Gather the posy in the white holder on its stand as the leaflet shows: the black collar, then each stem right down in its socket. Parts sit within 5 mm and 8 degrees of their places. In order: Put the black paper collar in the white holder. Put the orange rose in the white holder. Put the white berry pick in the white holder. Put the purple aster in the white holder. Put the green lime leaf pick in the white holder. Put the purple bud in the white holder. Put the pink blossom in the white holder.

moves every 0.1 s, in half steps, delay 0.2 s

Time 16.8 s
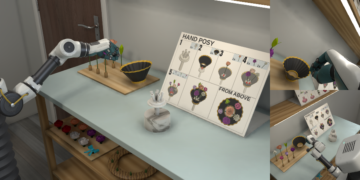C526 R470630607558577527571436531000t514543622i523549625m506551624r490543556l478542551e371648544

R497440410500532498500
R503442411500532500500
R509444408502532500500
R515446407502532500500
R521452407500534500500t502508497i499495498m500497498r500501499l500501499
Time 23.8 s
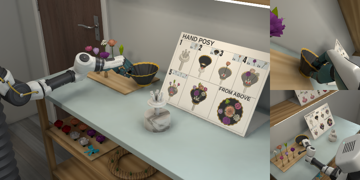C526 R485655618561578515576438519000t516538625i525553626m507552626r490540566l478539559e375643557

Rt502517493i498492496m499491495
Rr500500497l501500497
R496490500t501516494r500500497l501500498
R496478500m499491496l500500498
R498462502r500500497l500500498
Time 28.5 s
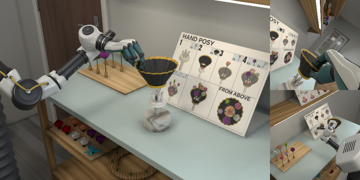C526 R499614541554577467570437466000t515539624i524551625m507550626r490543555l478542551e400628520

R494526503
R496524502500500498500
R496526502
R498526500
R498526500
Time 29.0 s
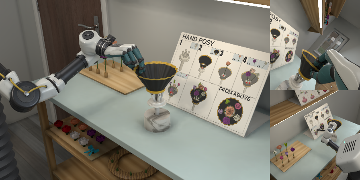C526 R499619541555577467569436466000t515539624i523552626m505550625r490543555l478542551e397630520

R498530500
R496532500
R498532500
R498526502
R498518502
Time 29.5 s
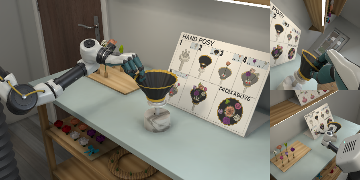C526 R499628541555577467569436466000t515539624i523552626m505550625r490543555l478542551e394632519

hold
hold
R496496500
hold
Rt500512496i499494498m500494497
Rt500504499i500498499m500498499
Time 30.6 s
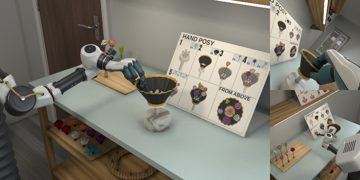C526 R499632541555577467569436466002t515536624i524554626m505552626r490543555l478542551e393634520

Rt500485500i500518500m501519500r500498507l501498506
Rr500500504l500499504
Rt500499500m501503500r500500502
Rr500500502l500500502
hold
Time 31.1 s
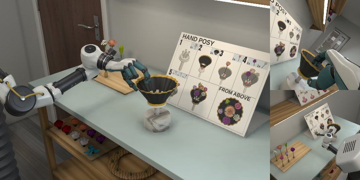C526 R499632541555577467569436466046t515516624i524577626m506577626r490541562l478540557e393634520

R496494502
R487482506r500500502l501500501
R477468513
R466454520498498500500r500499501
R458444531498494502500r500499501l500500501
R450442553497486506500
R447446573495478511500
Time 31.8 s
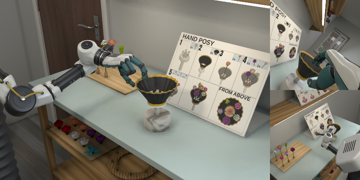C526 R495627544555576467569436467046t515516624i524577626m506577626r490541566l479540559e393634520

R447460589494474513500
R450476599494470515500
R456492604494468515500
R463502605492466515500
R469510605492464515500
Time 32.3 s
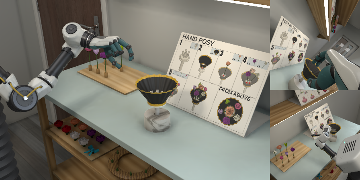C526 R484617560554580473578440481046t515516624i524577626m506578626r490540566l479539560e389638535

R472512602492464515500
R476510602492464515500
R480510599492464515500
R482508597494464515500
R481506593494466517500
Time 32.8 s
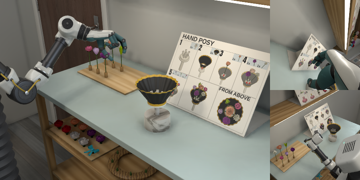C526 R475619589549586483587453514046t515516624i524577626m506578626r490540566l479540560e382640557

R483504593492466515500
R484504595492464515500
R484504597492464515500
R484500595492464515500
R484500597492464515500
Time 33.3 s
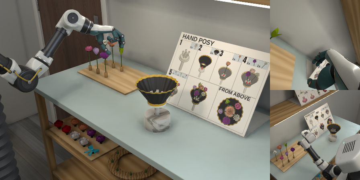C526 R471622614541591490584467544046t515516624i524577626m506578626r490540566l479540560e380634573

R484500597492466515500
R484500601492466515500
R484500603492464515500
R485498607492464515500
R483500607494466515500
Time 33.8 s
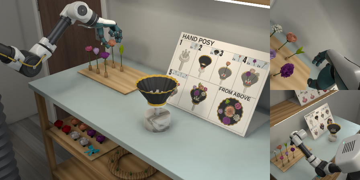C526 R467624639530595493570483570046t515516624i524577626m506578626r490540566l479540560e382623587

R485500605494470515500
R486502596494474513500
R487502578495478509500
R489506558497484506500
R492506531
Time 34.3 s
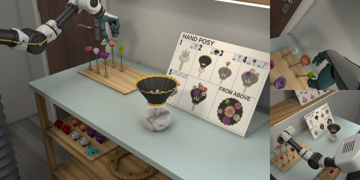C526 R463625664519598493550496586046t515516624i524577626m506578626r490540566l479540560e387602599

hold
R498500500502498500500
R498496498
hold
hold
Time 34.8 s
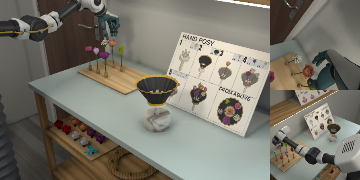C526 R462626674516598493542500591046t515516624i524577626m506578626r490540566l479540560e389593602

hold
hold
R498512502500502500500t500496500i500504500m501504500
R499530506
R497548506
R496554502
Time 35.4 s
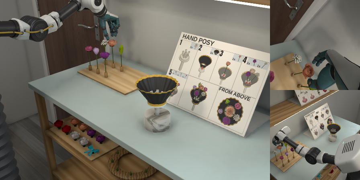C526 R462627674516598493542500591048t515516624i524578626m506578626r490540566l479540560e389593602

R496560499
R498558498
R498550498
R496542497
R494524497
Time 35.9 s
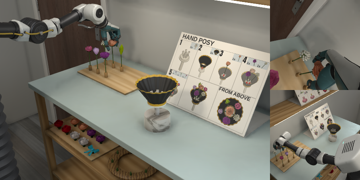C526 R462641675516598493542500591053t515513624i524581626m507581626r490540566l479540560e389595601

hold
R494498501r499500501
hold
hold
Rt500505500i500495500m500494500
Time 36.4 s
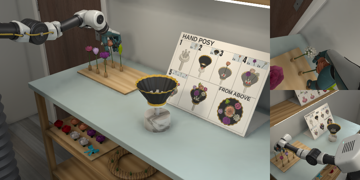C526 R462647675516599493542500591054t515513624i524581626m507581626r490540566l479540560e389596601

hold
Rt500505500i500495500m500494500r501500500
Rt500504500i500494500m500494500
Rt500504500i500494500m500494500
Rt500504500i500494500m500494500
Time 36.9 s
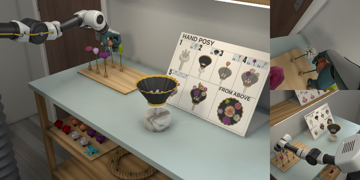C526 R462648675516599493542500591044t515517624i524576626m507575626r490540566l479540560e389595601

Rt500504500i500494500m500494500
Rt500504500i500494500m500494500
Rt500504500i500494500m500494500
Rt500504500i500494500m500494500
Rt500505500i500494500m500494500
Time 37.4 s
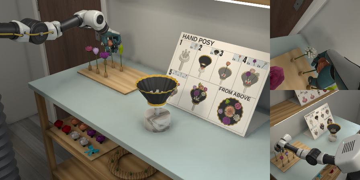C526 R462648675516599493542500591028t515523624i524567626m507566626r490540566l479540560e389595601

Rt500505500i500493500m500494500
Rt500505500i500493500m500494500
Rt500505500i500493499m500494499
Rt500505500i500493499m500494499
Rt500502499i499498499m499498499
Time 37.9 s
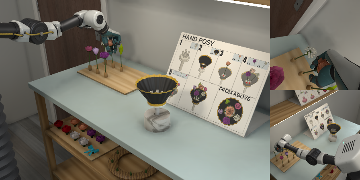C526 R462648675516599493542500591012t515530624i524557626m507556626r490540566l479540560e389596601

Rt500502499r500501498l500500498
hold
Rt500502500i500499500m500499500r500500498l500500498
Ri500498500r500500498
R496494499l500500499
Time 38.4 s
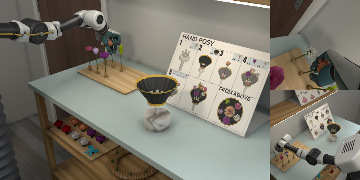C526 R462648675516599493542500591004t515534624i523553625m506552625r490541564l478540558e389596601

R496484499
R496470499
R496456499
R496452499
R496454499
R498462500
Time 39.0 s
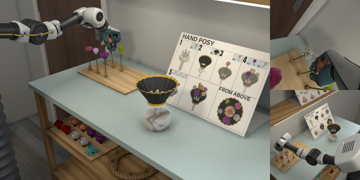C526 R462643675516599493542500591003t515534624i524552625m506551625r490541563l478540557e388596601

R496478499
hold
R496496499
hold
hold
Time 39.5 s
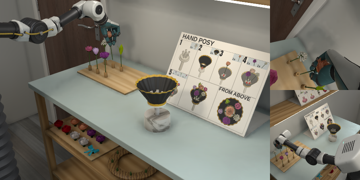C526 R462636675516599493542500591002t515534624i524552625m506551625r490541563l478540557e388595601

R498486486t499500500
R502474469
R505462441
R506452417
R510450402
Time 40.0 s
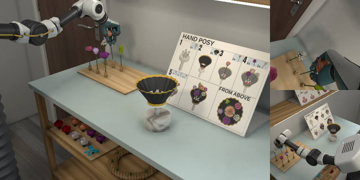C526 R463634672516598493542500591002t515534624i524552625m506551625r490541563l478540557e389598600

R514450398
R515450395498502500500
R517452397
R521452397
R524454398500500502500
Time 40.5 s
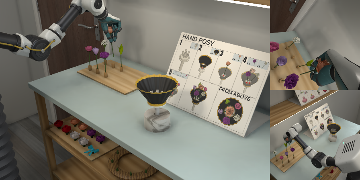C526 R466624651516598494542499591002t515534624i524552625m506551625r490541563l478540557e392611589

R526454398t500502500m500499500
R528456398
R532456397500502500500i500498500
R534458397
R534460399
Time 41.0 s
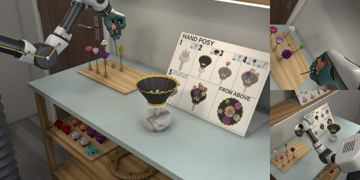C526 R473612623516598494543499590001t515535624i524552625m506550625r490541563l478540557e403613573

R534462399502500502500
R536464399
R538466399502502500500
R540468398
R540472400
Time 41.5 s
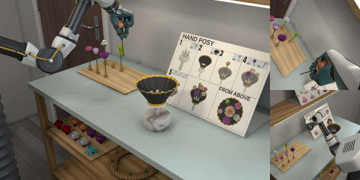C526 R483603597516599494544498590001t515535624i524552626m506550625r490540563l478540557e415608550

R542476400
R544480400
R544488398502502500500
R544494398
R546502398
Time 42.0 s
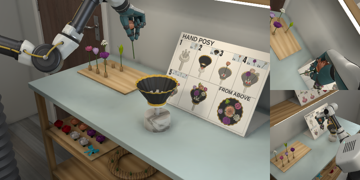C526 R494597571516599495544498590000t515535624i524551626m506550625r490540563l478540557e420599529

R544510400
R543524404
R539538409500502500500
R530548430
R516550452
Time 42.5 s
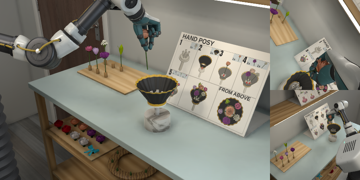C526 R507600545515599496545497589000t515535624i524551626m506550625r490540563l478540557e421590518

R505540477
R499526492
R494510501t501500500
hold
hold
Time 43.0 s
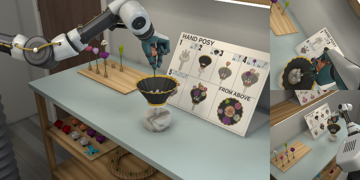C526 R512611534515599496546497589000t515536624i524551626m506550625r490540563l478540557e421589515

hold
hold
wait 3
R492500501502500498500
R490504499504500498500
R492504497
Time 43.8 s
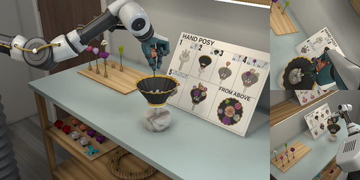C526 R512612534515599496546497589000t515535624i524551626m506550625r490540563l478540557e421589514

R494502499
R496502500
R498504500
R498504500
R498502502
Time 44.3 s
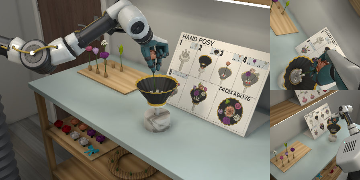C526 R512613534516599497546495589000t515535624i524551626m506550625r490540563l478540557e419591511

R498502502
R498502500
R496502500
R494504501
hold
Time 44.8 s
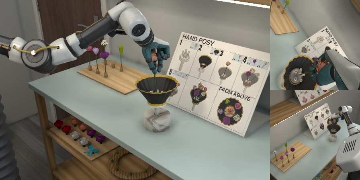C526 R513615534516599497546495589000t515535624i524551626m506550625r490540563l478540557e420591513

hold
hold
hold
R494504501
R492514499
R492520499
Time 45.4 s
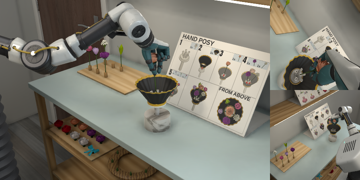C526 R512616534516599497546495589000t515535624i524551626m506550625r490540563l478540557e419591512

R494518499
R496514500
R496510500
hold
hold
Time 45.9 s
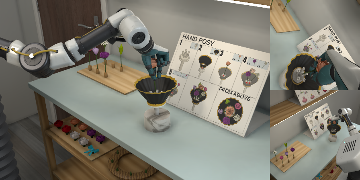C526 R512621534516599497546495589000t515535624i524551626m506550625r490540563l478540557e418593510

R494496501
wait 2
Ri500499500
Rt500499500i500501500m500501500
Rt500496500i500504500m500504500
Rt500494500i500508501m500506500
Rt500484500i500519500m500519501r500500502l500500501
Rt500481500i500520499m500521500l500500502
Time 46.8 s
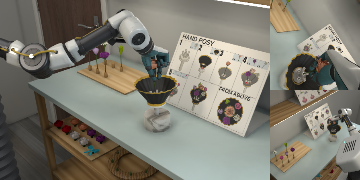C526 R512622534516599497546495589003t515534624i524552626m506551625r490540563l478540557e418594510

Rt500487500i500518499m500520500r500500502
Rr500500503
hold
Rr499500502
Rl501499501
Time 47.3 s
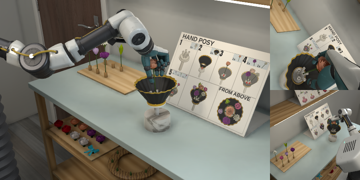C526 R512622534516599497546495589046t515515624i524576625m506576625r490540565l478540559e418594510

R496494500
R496478500
R494460501r500500499
R494440501
R494428501
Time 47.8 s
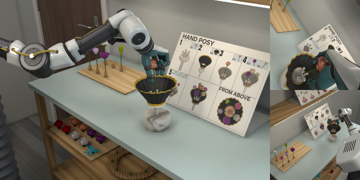C526 R512621534516599497546495589049t515515624i524578625m506579625r490540567l479539560e418593511

R494424501
R494428503
R488440520500498498500
R479454541500496498500
R466464569498496496500
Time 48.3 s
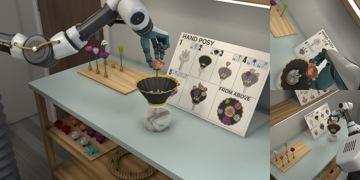C526 R512604534516599497546495589049t515515624i524578625m506579625r490540566l479539560e422587515

R456470588498494496500
R452478601498492496500
R450484603498492496500
R450492605500494496500
R450496603500494496500
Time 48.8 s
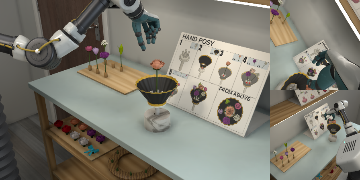C526 R504596551519598496541495591049t515515624i524578625m506579625r490540566l479539560e421591519

R448502603498492496500
R448506601498490496500
R448510603498490496500
R450512603498492496500
R450516603498492496500
